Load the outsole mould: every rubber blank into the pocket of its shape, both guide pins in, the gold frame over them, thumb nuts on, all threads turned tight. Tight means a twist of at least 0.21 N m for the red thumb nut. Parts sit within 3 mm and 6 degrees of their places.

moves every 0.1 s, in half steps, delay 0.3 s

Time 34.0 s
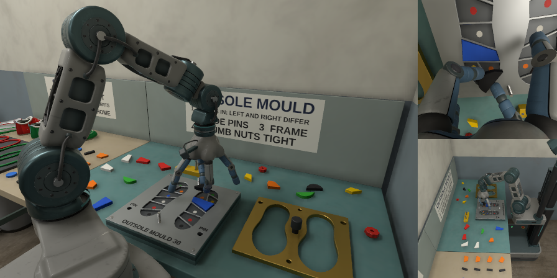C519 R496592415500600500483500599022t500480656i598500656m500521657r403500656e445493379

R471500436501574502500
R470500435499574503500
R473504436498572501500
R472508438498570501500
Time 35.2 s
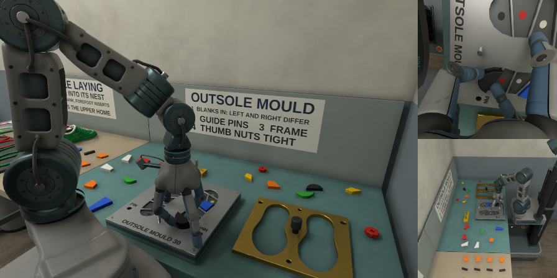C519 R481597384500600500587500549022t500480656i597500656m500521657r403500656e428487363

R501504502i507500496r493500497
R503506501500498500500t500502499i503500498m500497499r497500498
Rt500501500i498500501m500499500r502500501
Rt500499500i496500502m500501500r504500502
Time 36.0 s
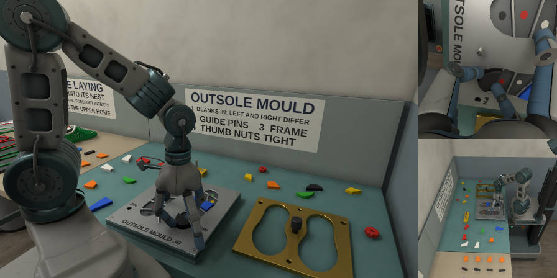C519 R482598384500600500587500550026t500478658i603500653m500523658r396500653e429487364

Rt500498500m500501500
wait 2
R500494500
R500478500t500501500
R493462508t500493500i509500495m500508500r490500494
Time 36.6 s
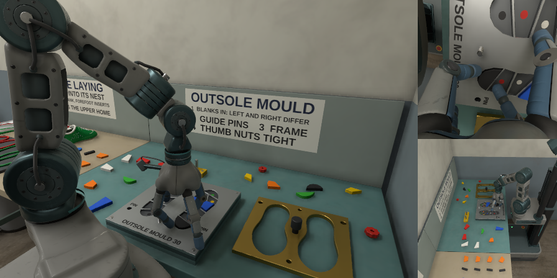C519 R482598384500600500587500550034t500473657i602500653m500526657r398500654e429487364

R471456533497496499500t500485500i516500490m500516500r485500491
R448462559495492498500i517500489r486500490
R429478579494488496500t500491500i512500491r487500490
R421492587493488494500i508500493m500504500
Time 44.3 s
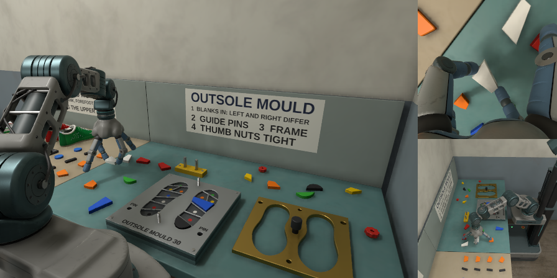C519 R408594469500600500589500454048t500467657i610500649m500533657r390500649e410512399

R590500423i496500502r506500503
R590500423497502499500
R589500421i496500502r503500501
R589500421500502500500
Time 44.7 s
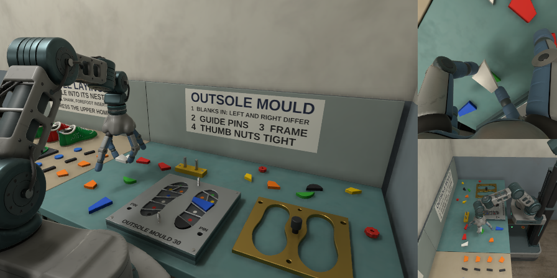C519 R425588455500600501588501453048t500467657i603500653m500533657r398500654e416503386

R590500423500502500500e525486453
R590500423i498500501e524488462
R589500421497502499500e524490465
R590498423497504499500
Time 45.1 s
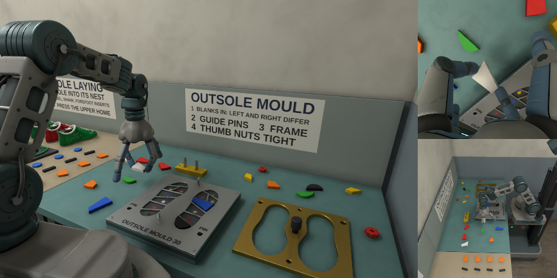C519 R445588438500600501588501452048t500467657i600500655m500533657r402500656e422497374

R590498423
R590500423
R588504424499502498500
R584508428
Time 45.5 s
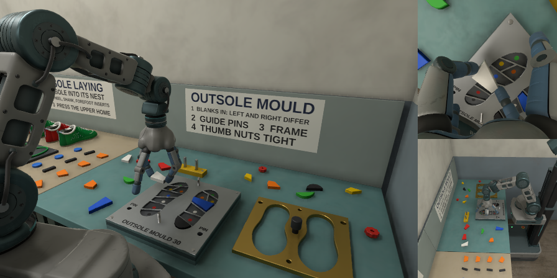C519 R464588421499600500587501451048t500467657i598500656m500533657r403500656e427495366

R571524439e529494511
R555536453498502501500e532494521
R532536474e526500519
R512530488
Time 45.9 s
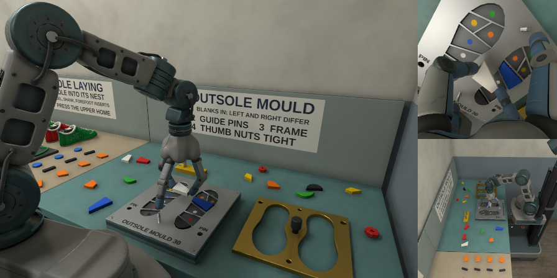C519 R483589405500600501586500450048t500467657i598500656m500533657r403500656e433493363

R501518497
hold
hold
hold
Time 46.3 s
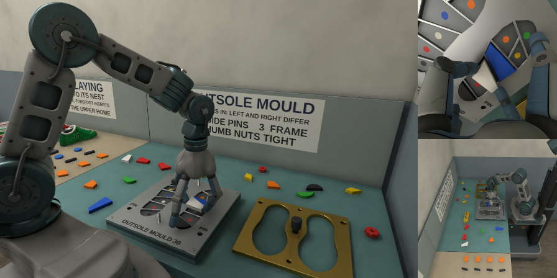C519 R491596399499600500586501449048t500467657i598500656m500533657r403500656e439493366

R501502502
R501504502500498500500t500505498m500492497
Rt500502499m500497499
Rt500499500m500501500
Rt500497500m500503500
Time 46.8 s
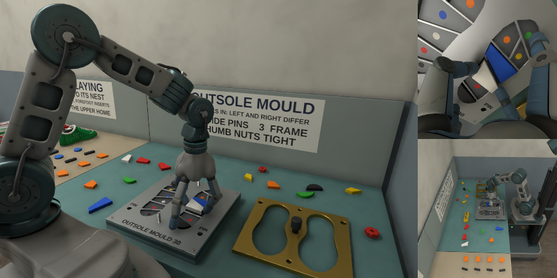C519 R491597399500600500586500449048t500467657i598500656m500533657r403500656e439494367

Rt500496500m500504500
hold
Rt500498500i507500496r492500496
Rt500498500i515500491m500502500r483500490
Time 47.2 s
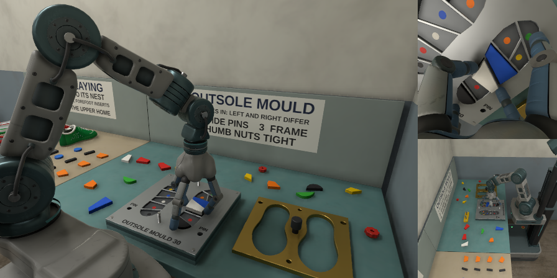C519 R491598399500600500587500450053t500464657i598500656m500536657r403500656e439494367

Rt500498501i518500489r482500489
Ri514500490r483500488
R502496499i512500491r488500491
R511484504500504500500i509500493r492500494
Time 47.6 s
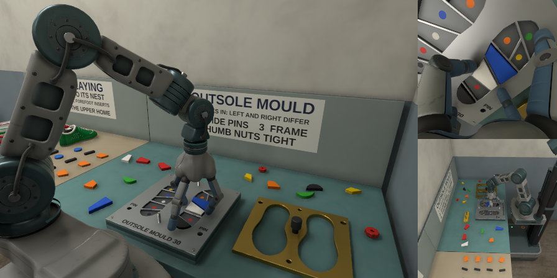C519 R491598399500600500587500450059t500461657i607500651m500539657r392500650e439494367

R527474510500510500500t500506500i507500494m500495500r495500496
R558474520500518500500t500512500m500489501
R588482528500528500500t500512500m500489501
R608492534500534500500t500502499m500498499
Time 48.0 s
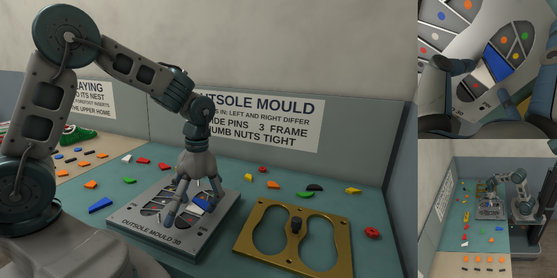C519 R492595399500600500585500448061t500460658i622500640m500540657r377500639e439493367

R614498538500536500500t500506498i498500502m500492497r502500501
R617500539502538499500t500502499i499500500m500497499r501500500
R617500539501538497500t500506499i499500501m500492498r502500502e591544544
R617500539501538497500t500506498i496500504m500490497r505500504
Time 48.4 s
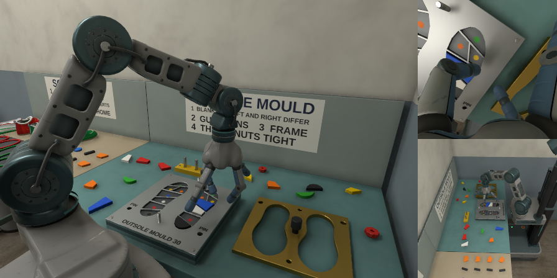C519 R511592406499600499573500431041t500470657i624500638m500531657r376500638e450497375

R617500539501536497500t500506498i493500506m500490497r507500505
R619502538502536499500t500496502i502500498m500505502r498500498
R616502537502538499500t500495503m500507504
R614502538501538497500
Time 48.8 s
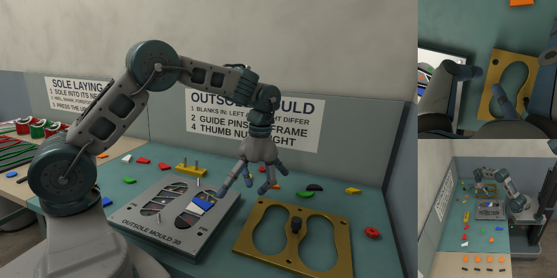C519 R536592414499600499550500414025t500478655i621500641m500521654r380500641e470506385

R612504537501536497500r497500498
R602518535502532499500m500501500
R588532528502526499500
R558540520501518497500
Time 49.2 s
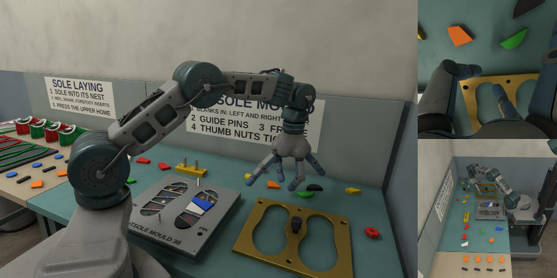C519 R561592422500600499524499403034t500473658i624500638m500526658r377500639e493516393

R527538510
R506524504
R501508502502500499500e499508498
Re499504498
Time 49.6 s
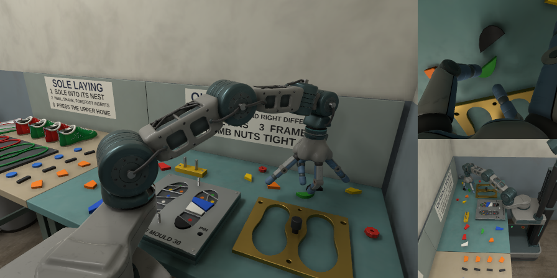C519 R577599427499600499507499400034t500473658i624500638m500526657r376500638e511527397

hold
R500500500t500504500m500497500
R500510500t500504499i499500501m500496499r501500501
R498520501t500503500i500500501m500497500r501500500
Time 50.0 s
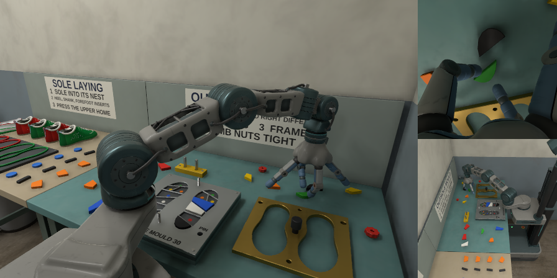C519 R577601427500600500507500400034t500473658i624500638m500526657r376500638e512529397

R498522501t500503499i499500501m500496499r501500500
R500516500t500504500i500500499m500497500r499500499
R500510500t500505500i500500499m500496500
Ri501500499m500497501
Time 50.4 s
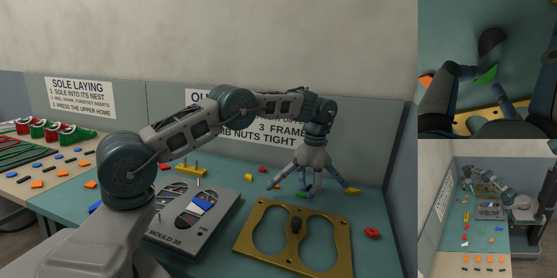C519 R577604428500600500507500400027t500477657i624500638m500523657r377500639e512529397

Rt500500499m500499500
Rt500502498i499500501m500495497r503500503
Rt500505497i495500505m500491495r507500506
R500498500t500507497i493500506m500490495
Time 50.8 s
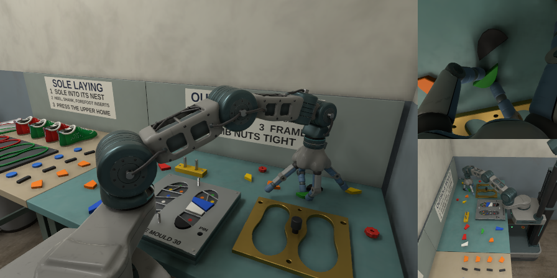C519 R577605428500600500507500400020t500481658i624500638m500520658r375500638e512530398

R500480500i493500506r507500506
R496458500500496500500i493500505r507500505
R483432501500484500500i493500505r507500505
R464420503500470500500i493500505r507500505e464460499
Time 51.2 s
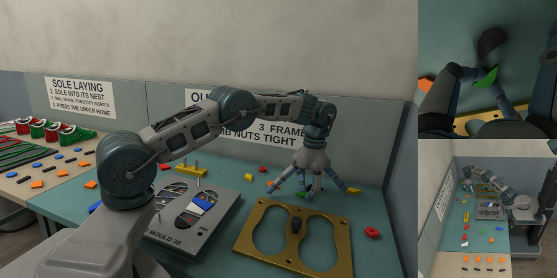C519 R577605428500600500507500400018t500482656i619500642m500519656r381500643e512530398

R441430505500450500500i493500505r507500505e440460499
R419452506500432500500i493500505r507500505
R408476507500424500500i493500504r506500504
R408492505500422500500i493500504r503500501
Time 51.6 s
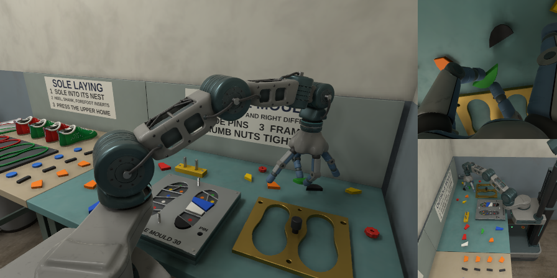C519 R571591428500600500523500403018t500482656i611500648m500519656r389500649e508524397

R408498505498422501500i494500503r500500499
R407500508498422501500i494500503r501500500
R407500508498420501500r505500502
R408500507498420501500i496500502r507500503
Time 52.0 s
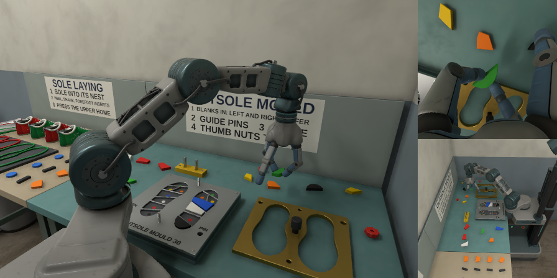C519 R552586429501600501572500430018t500482656i603500653m500519656r396500653e490514396

R408498507498422501500e429480489
R408498507498422501500
R408500507500422500500
R408502505499422503500
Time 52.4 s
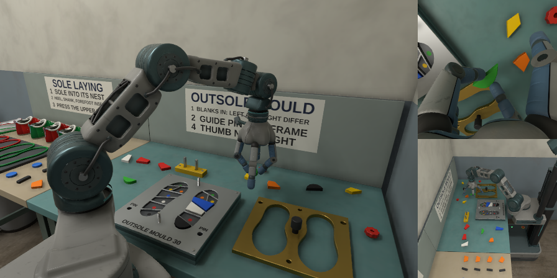C519 R532586431501600500598499482018t500482656i598500656m500519656r400500654e474507393

R408500507499422503500
R408498507498422501500
R408498507500422500500
R408500507500420500500e441488477
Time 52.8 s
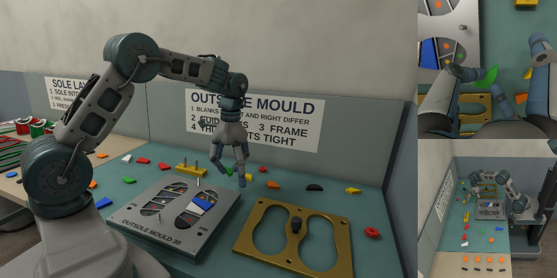C519 R512586432500600500592500539018t500482656i597500656m500519656r402500655e459502389

R408504507498420501500e444492479
R410512506498424501500e449494480
R419528506500432500500
R434544504498444501500
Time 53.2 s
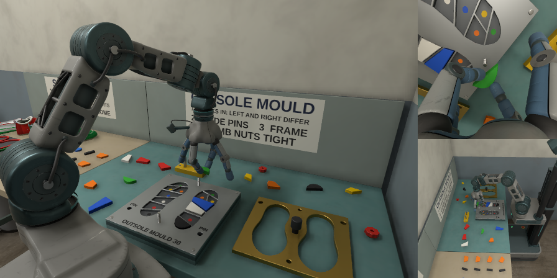C519 R493587433500600500554499584018t500482656i597500656m500519656r402500655e446498385

R460546503498466501500
R486536502501486502500
R498518501
R502506499
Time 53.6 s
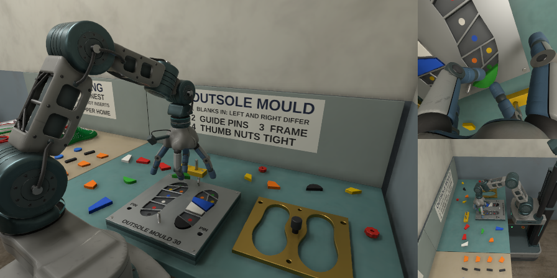C519 R477593434500600500511500599018t500482656i597500656m500519656r402500655e437498382

hold
hold
R501502497
R498504496t500504499m500493497
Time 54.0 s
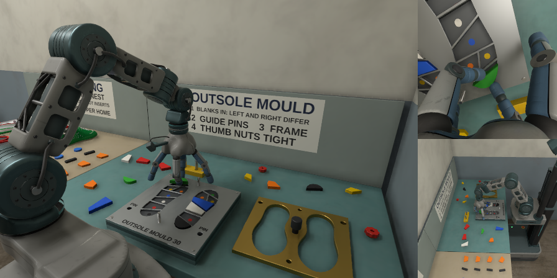C519 R476597435500600500508500600018t500482656i597500656m500519656r402500655e438499383

Rt500501500m500498499
Rt500499500m500501500
Rt500498499m500503500
hold
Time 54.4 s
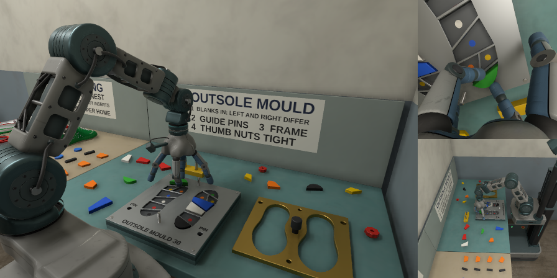C519 R476598434500600500508500600018t500482657i597500656m500519656r402500655e438499383

hold
Rt500498500i509500495r491500496
Rt500497501i515500491m500502501r486500492
R503496501i515500491r482500489
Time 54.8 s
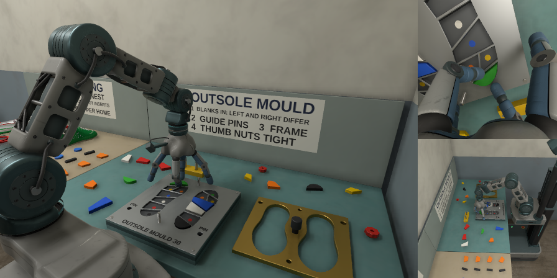C519 R476598434500600500508500600023t500480656i597500656m500521656r402500655e438499383

R505482502500502500500t500498501i514500490m500502501r483500488
R513468505500506500500t500494501i511500492m500506501r487500491
R537460514500512500500i509500493r492500494
R565460525500520500500m500505500
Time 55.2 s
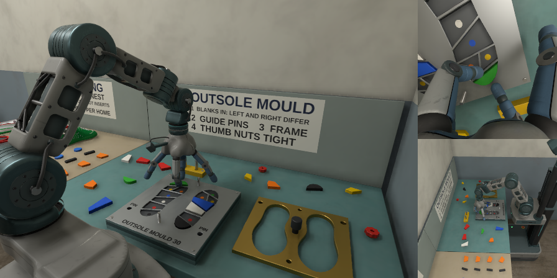C519 R476597434500600500508500600027t500477657i611500648m500523657r387500647e438499383

R588474534498528501500t500498500i505500496r498500498
R601488537498532501500
R607498541500532500500
R607500541502532499500
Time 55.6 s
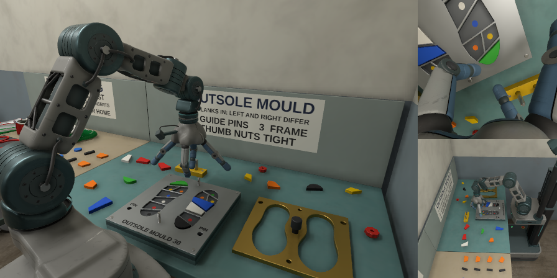C519 R486589438500600500519500598038t500472658i621500640m500528657r377500639e441498385

R607500541502532499500e578546545
R607502541502534499500e582546544
R602510539502532499500e584546543
R596520535502528499500
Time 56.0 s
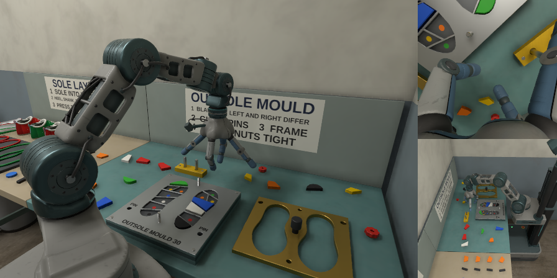C519 R508588447500600499542501591039t500471657i624500638m500529657r376500638e457504396

R575538529502524499500
R557552522502518499500
R533552514501510497500
R513540505
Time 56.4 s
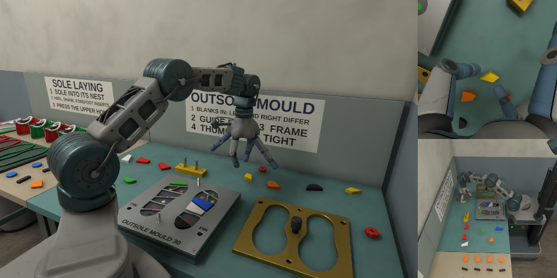C519 R529591455499600500562501579039t500471657i624500638m500529657r376500638e475515406

R501522502
hold
hold
hold
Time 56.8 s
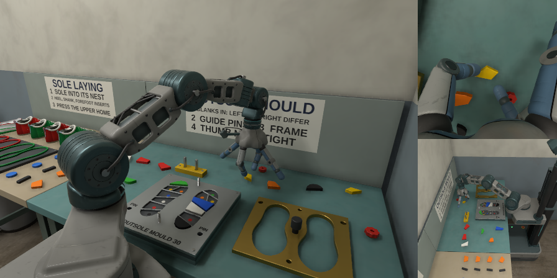C519 R535600457500600500567500574039t500471657i624500638m500529657r376500638e483522410

R498510501t500504500m500496500
R500520500500498500500t500503499i499500501m500496499
R500522500t500503500i499500500m500497500
R500518500t500502499m500497499
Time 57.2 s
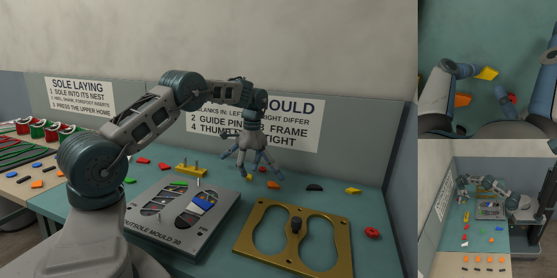C519 R536601457501600500567500574039t500471657i624500638m500529657r376500638e483522410

Rt500503501m500497501
Rt500504501m500496501
Rt500504501
Rt500502499m500497499
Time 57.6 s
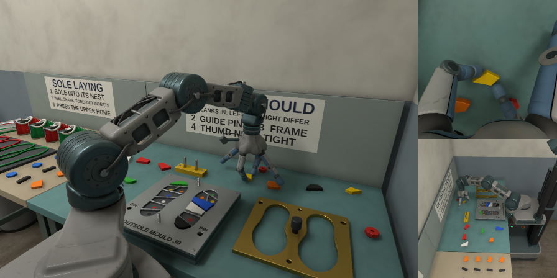C519 R535605457500600500566500575031t500475657i624500638m500525657r376500638e483523410

Rt500505497i498500501m500492496r502500501
R500498500t500508496i495500505m500488494r506500505
R500482500i493500506m500488495r507500506
R497460499500498500500t500506498i493500505m500491496r507500505
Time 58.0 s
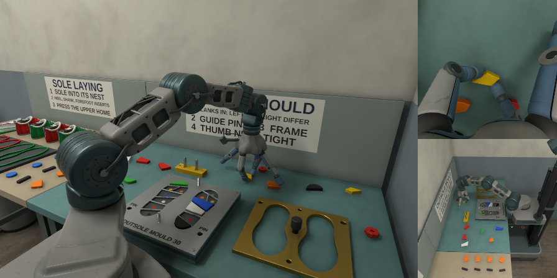C519 R535605457500600500566500575025t500478658i624500639m500522658r376500638e483523410

R484436494500490500500t500503499i493500505m500495498r507500505
R467422486501478502500t500502499i493500505m500496498r507500505e468462479
R440430475500460500500i493500505r506500504
R417450463498442501500t500503499i493500504m500494498r505500504
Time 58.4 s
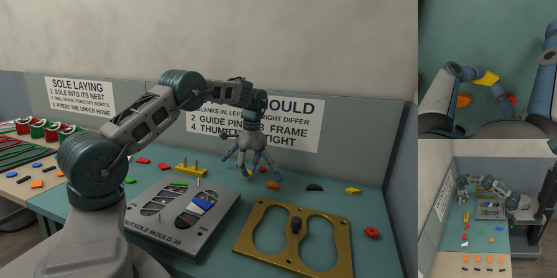C519 R535600457500600500565500576023t500479657i616500645m500521657r384500645e483522410

R399472456498430501500t500504498i494500504m500493497r506500504
R392490453498426501500t500505498i494500504m500492497r507500504
R388500453498424501500t500506497i493500504m500491496
R388500453498422501500t500507497m500489495r506500503
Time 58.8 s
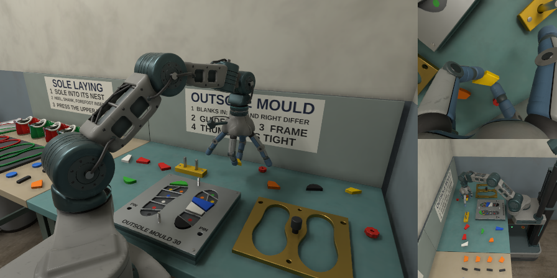C519 R521587451500600500536500593023t500479657i608500650m500521657r391500649e471512403

R388500453498422501500r506500503e414468443
R390500452498424501500i497500501
R392504453498426501500i497500501
R399512456498430501500
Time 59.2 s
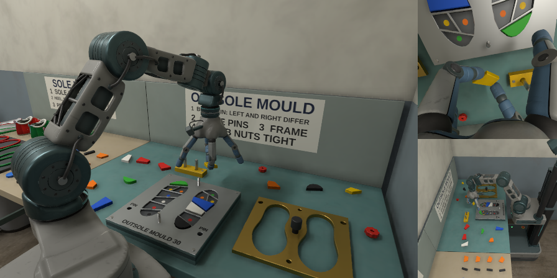C519 R497586441500600501480499598022t500480656i601500654m500521657r398500653e452501392

R415530464498442501500
R437546474498456501500
R465546485498476501500
R487534495500492500500
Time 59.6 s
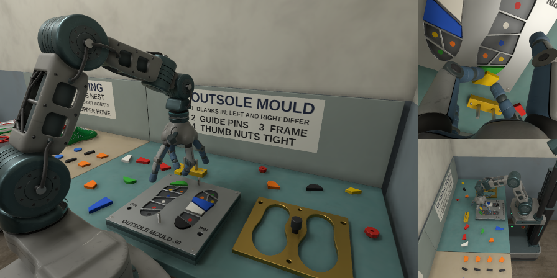C519 R475588431500600500433500574022t500480656i598500655m500521657r401500655e436495379

R499518498t500505499m500490496r501500501
Rt500502500i501500500m500494498r499500500
R500500500500500500500i505500498m500496498r496500498
Ri507500497r493500496
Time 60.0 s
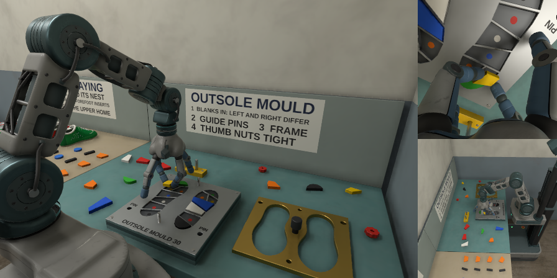C519 R468597429500600500422500563022t500480656i598500655m500521657r402500655e432495377

Ri507500496r493500496
R503502501i506500497r494500497
R503504501t500502499i503500498m500496499r497500499
R502504499t500501500i499500501m500499500r501500501
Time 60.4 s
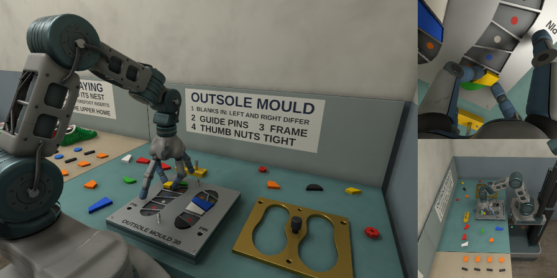C519 R468597428500600500422500563024t500479658i603500653m500521657r397500653e432495377

Rt500499500i496500502m500501500r504500502
R500500500t500497500m500503500r502500501
Rt500496500m500504500r502500501
Rr501500500
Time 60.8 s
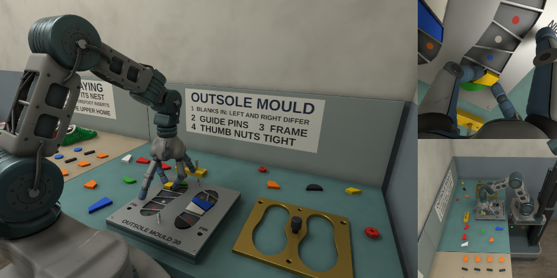C519 R468598428500600500422500563025t500478658i606500652m500522657r394500652e433496378

Rt500497500i510500494r492500494
Ri514500491r487500491
Rt500499500i516500489r484500489
Ri512500491r487500491
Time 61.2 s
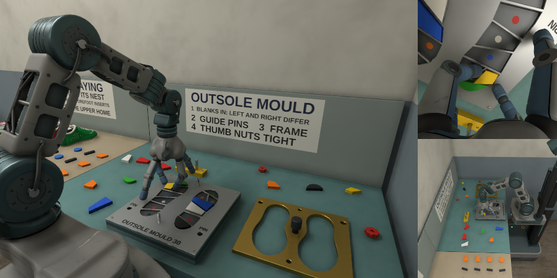C519 R468598429500600500422500563032t500474658i603500653m500526657r397500653e433496378

R498496501500502500500i508500493
R490486502500504500500i505500496r495500496
R476476505500508500500t500495500i503500497m500506500
R447474509500516500500t500487500m500513500
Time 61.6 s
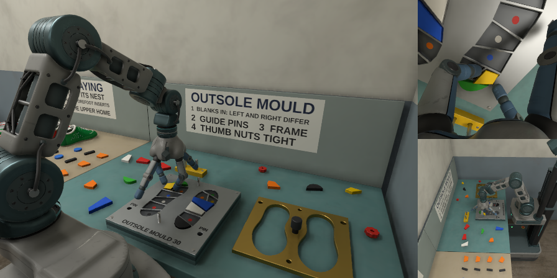C519 R468598429500600500422500563034t500473658i620500642m500526657r379500641e433496378

R417480516500524500500
R397488521500530500500
R390494524500532500500m500504500
R387498523501532502500
